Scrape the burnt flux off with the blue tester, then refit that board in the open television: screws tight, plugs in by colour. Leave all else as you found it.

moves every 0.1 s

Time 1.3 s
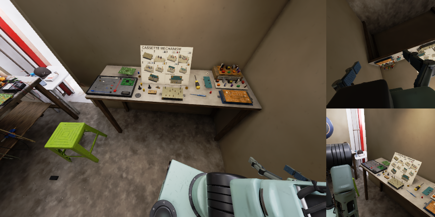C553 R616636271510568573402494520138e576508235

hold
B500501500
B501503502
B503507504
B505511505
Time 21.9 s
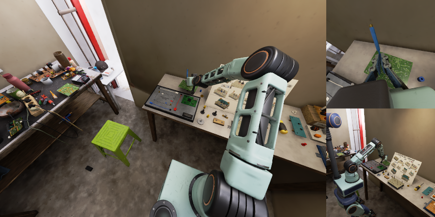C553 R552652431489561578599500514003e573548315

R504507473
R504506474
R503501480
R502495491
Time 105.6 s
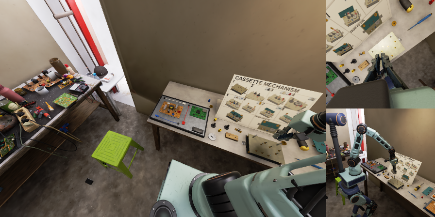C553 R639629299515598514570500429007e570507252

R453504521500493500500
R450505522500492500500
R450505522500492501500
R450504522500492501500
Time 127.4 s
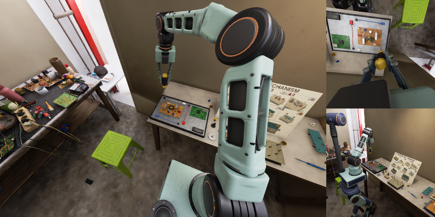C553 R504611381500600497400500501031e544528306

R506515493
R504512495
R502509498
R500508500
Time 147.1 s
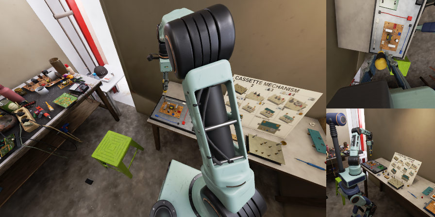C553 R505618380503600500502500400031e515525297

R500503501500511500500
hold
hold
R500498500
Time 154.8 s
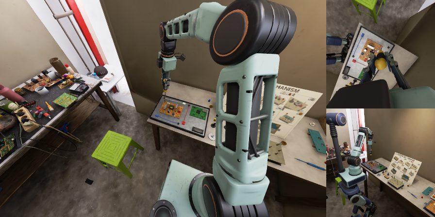C553 R505616379497600499452500588031e537523300

R502500500500443500500
R502500501501443500500
R501500501501443500500
R501500501501447500500
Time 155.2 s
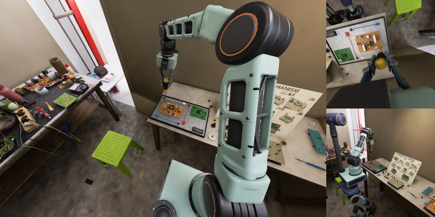C553 R505616379499600497402500522031e542526304

R500502501500466500500
R500505500
R500506500500499500500
R500505500501504500500
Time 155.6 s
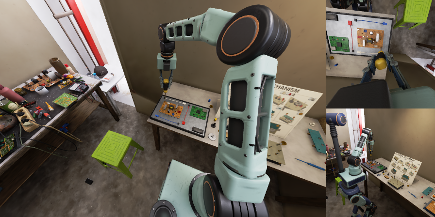C553 R505618379500600497400500503031e543527305

R500502499500524500500
R499501499499545500500
R499501499499555500500e487494493
R498501499500557500500
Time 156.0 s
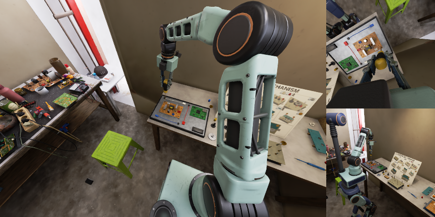C553 R505618379498600498423499564031e540525303

R498501499499556500500
R498501500499557500500
R498502500499557500500
R498502500499557500500
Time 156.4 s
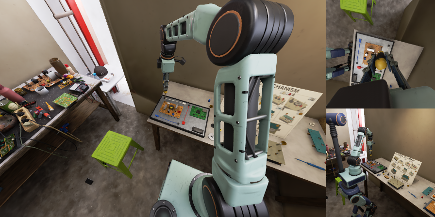C553 R504618379497600500487499599031e535523300

R498502500499556500500
R498502500499557500500
R499502501499557500500
R499502501499557501500
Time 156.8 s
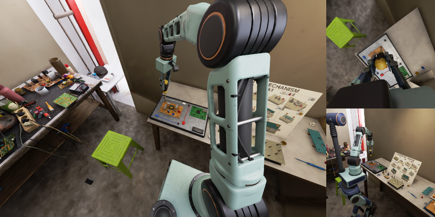C553 R504618379498600503574499567031e530522298

R499502501499556501500
R499502501499557500500
R499502501499557500500
R500502501499557501500
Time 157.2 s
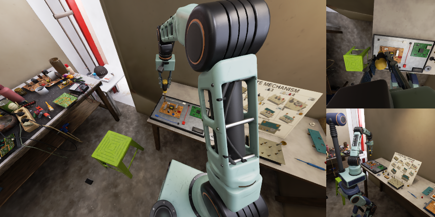C553 R504618380501600504599499489031e524522297

R501502501500557501500
R501503501500557501500e483505499
R501503501500559500500
R501503501500558500500
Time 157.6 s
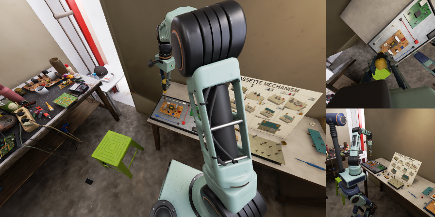C553 R504618380503600502557500418031e517524296

R501503500500560500500
R501503500500555500500
R501503500500535500500
R501503501500515500500
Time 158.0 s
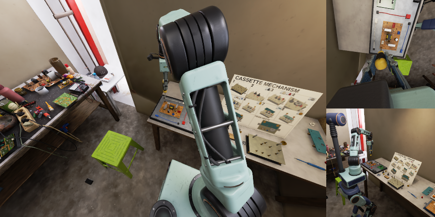C553 R505618380503600500501500400031e513526297

hold
R500503500
R500503500500506500500
R501503500500523500500
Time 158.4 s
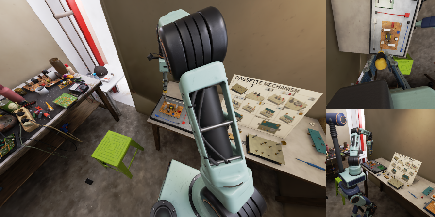C553 R505618380503600500494500400031e513526297

R501503500500541500500
R501503499500550500500
R501503499500549500500
R501503500500532500500
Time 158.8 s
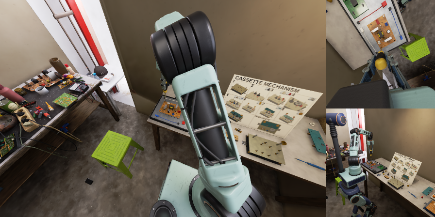C553 R505618380502600498437500422032e510528297

R501503500500515499500
hold
hold
R501503501500497500500
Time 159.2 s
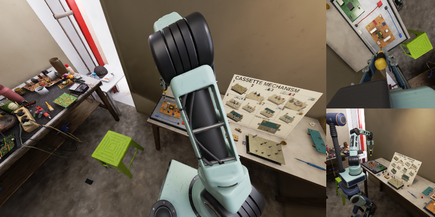C553 R505618380502600498434500425032e509528297

R501502501500491500500
R501498501500491499500
R500494501500492499500
R500494501501475500500
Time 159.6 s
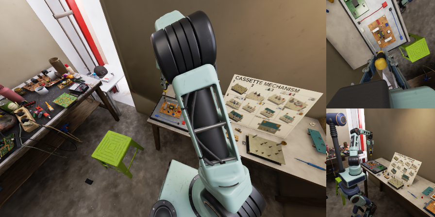C553 R505616380503600498446500416032e510528297

R499497500501454500500
R499499500500445500500
R498499501500443500500
R498500501500443500500
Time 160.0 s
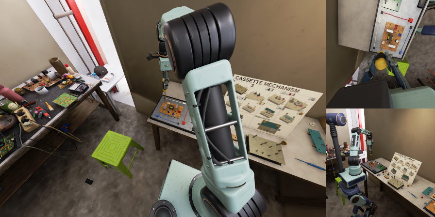C553 R504616380503600501524500403032e515525296

R498500499500443500500e509495499
R498500499500442500500
R499499499500442500500
R500499499500443500500
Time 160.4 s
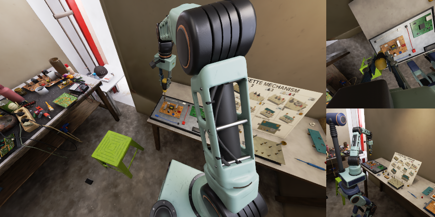C553 R504616380502600503589500455032e519523296

R499500499500444500500
R499499499500443500500
R499499498500443500500
R500499498500443500500
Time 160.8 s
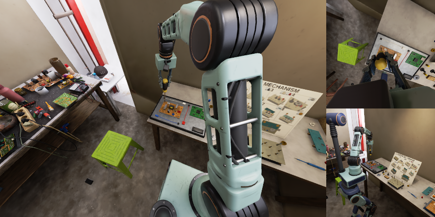C553 R504616379499600503592500538032e526522296

R500500498501443500500
R501500499500444500500
R501500499500443500500
R501500499500443500500
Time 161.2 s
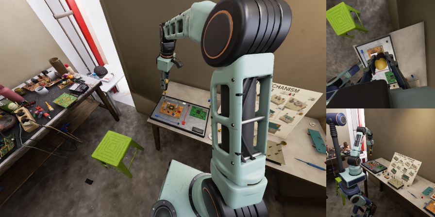C553 R504616379497600501532500595032e532522298

R502500499501443500500
R502499499501443500500e509503505
R501499500500443500500
R501500500500443500500
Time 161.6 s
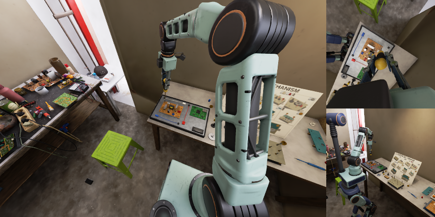C553 R505616379497600498449500586032e537523300

R502501501500448500500
R501502501501467500500
R500505500501487500500
R500506499500498500500
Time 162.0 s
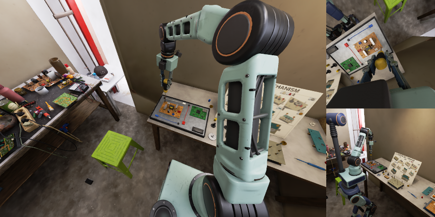C553 R505618379498600498419500559032e539525302

R500505500500504500500
R499503500500522500500
R499502499499540500500
R499502499499545500500
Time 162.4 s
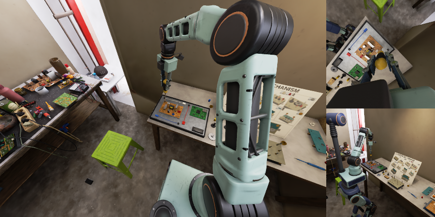C553 R504618379497600499445499583033e538524302

R500501500499541500500
R500501500499527500500
R500501500500511500500
R501501500500504499500
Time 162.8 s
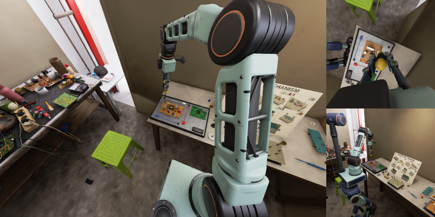C553 R504618379496600500472499596032e536523300

R501501500
hold
R501501500500506500500
R500501500499525500500
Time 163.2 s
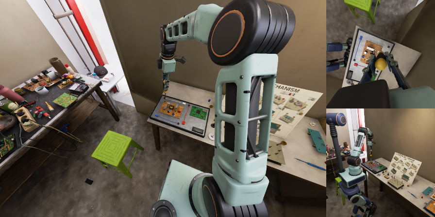C553 R504618379496600500477499597032e536523300

R499501500499546500500
R498501500499558499500
R498501500499560500500
R499502501499561500500
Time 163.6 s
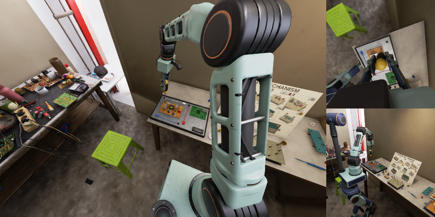C553 R504618379497600503553499585033e532522298

R499501501499557500490
R499501501499537500490e488500498
R500501500499514500490
R500501500500504501490
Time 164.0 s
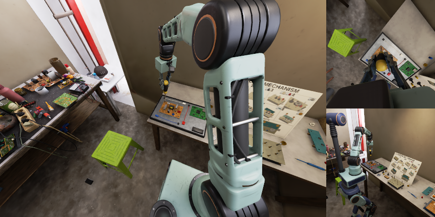C553 R504619379499600503583499556028e527522297

R500501500500502501490
hold
hold
R499502501499525500500
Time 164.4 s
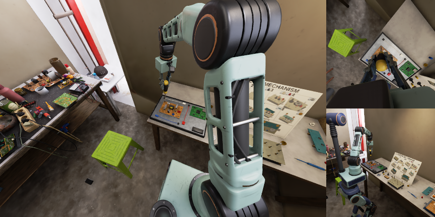C553 R504619379499600503583499556028e527522297

R499503501499545500500
R499503501500535500490
R500502500500514501490
R500502499499505501490
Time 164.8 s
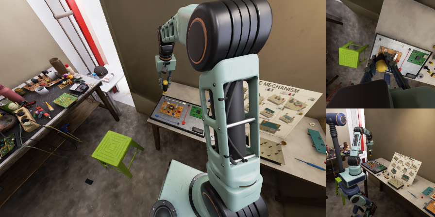C553 R504619380500600504598499519028e524522297

hold
hold
hold
R500502499499499501500
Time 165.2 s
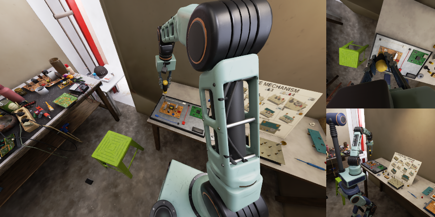C553 R504619380500600504598499520028e524522297

R500500499499495500500
R499492499499492500500
R499482499499491500500
R501473498500492500500
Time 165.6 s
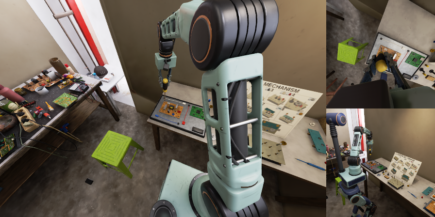C553 R503615379499600503596500529028e526521296

R503473497500491500500
R505483493500483500500
R508494488500473500500
R511500484500465499500
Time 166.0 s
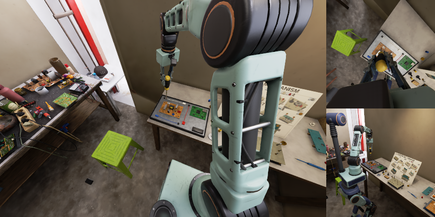C553 R506608375499600503581500558028e529518292

R513499481499459499500
R515499479499454499500
R516500478499449499500
R516500476499446499500
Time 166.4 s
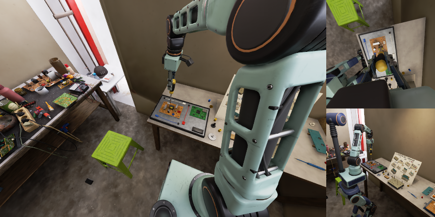C553 R512608367499600501533499594028e536513286

R516500476499447499500e510490481
R517500476500447499500
R516499477500448500500
R516499477499448500500
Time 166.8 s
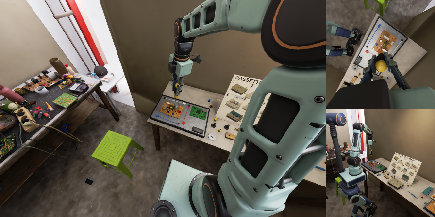C553 R519608357499600500456500590028e540509277

R515500478499450500500
R513500481499456500500
R511500483499462500500
R509500486499469500500
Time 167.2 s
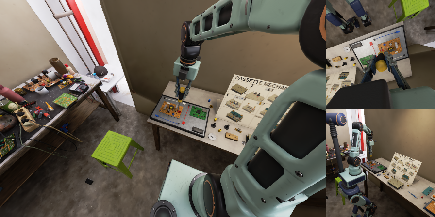C553 R525608348499600498410500543028e543506270

R508500489499476500500
R505499493499482500500
R504500495500488500500
R502500498500494500500
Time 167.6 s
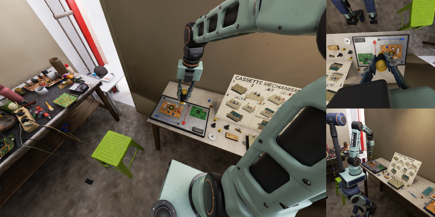C553 R528608345500600497401500515028e544505267

hold
hold
R500500500
hold
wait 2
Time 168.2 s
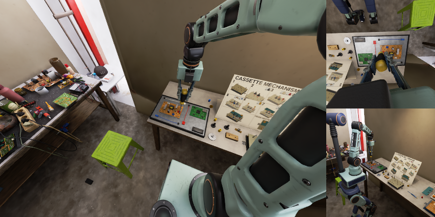C553 R528608345500600497401500515028e544505267

R500508501
R500516502500500501500
R500517502
R501513501
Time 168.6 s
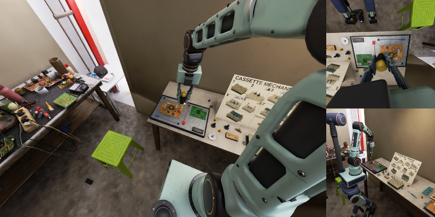C553 R528613345499600497401500515028e545506270

R500510500
R500508501
R500507500
R500506500500504500500
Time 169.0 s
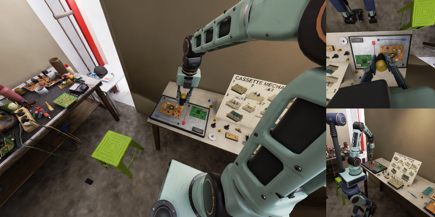C553 R528617346499600497401500515028e545507272

R499504500500522500500
R499504499500541500500
R498504499500551500500
R498504500500553500500
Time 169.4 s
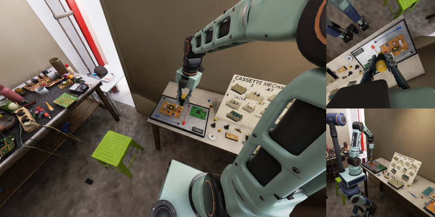C553 R527618346498600498427500568028e544506271

R498504501500553501500
R498501500499553501500
R497502500499554501500
R497502500499552501500
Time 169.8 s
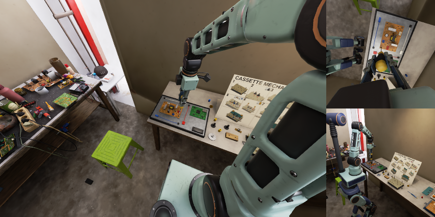C553 R527618346497600501498499600028e542506270

R498502501499552501500
R498502501499552501500
R499501502499553501500
R499501501500550501500
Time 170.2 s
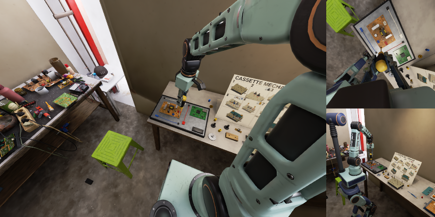C553 R526618346498600503569499573028e540506269

R499501501500530501500
R499501500500510501500
hold
hold
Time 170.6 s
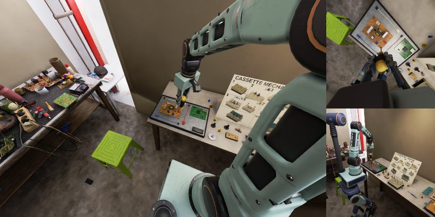C553 R526618346499600503581499559028e540506269

R500501502499522501500
R501502503499544501500
R502502502500552501500
R502502501500552501500
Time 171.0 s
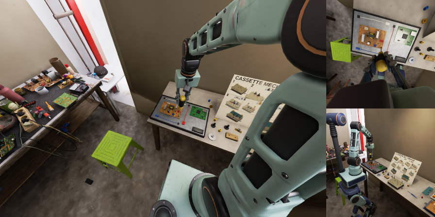C553 R527618347500600503599500512028e539506269

R502502501500552501500
R501502501500552500500
R501502500500552500500
R502502500500552500500
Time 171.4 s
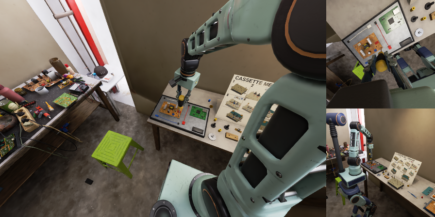C553 R527618347502600502573500431028e537506270

R502502500500553500500
R502502500500553500500e491502502
R502502499500551500500
R501502499500548500500
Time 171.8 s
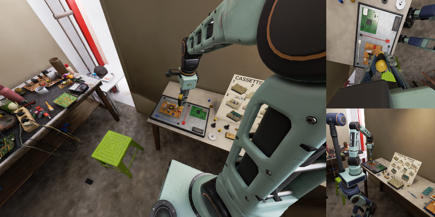C553 R528618347502600500504500400028e534507270

R501502499500530500500
R501502500500512500500
hold
hold
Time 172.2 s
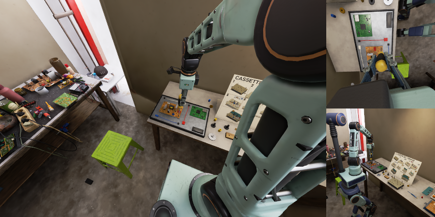C553 R528618347502600500484500401028e533507271

R499497501
R498493501500495499500
R498493501500475499500
R499497500500455500500
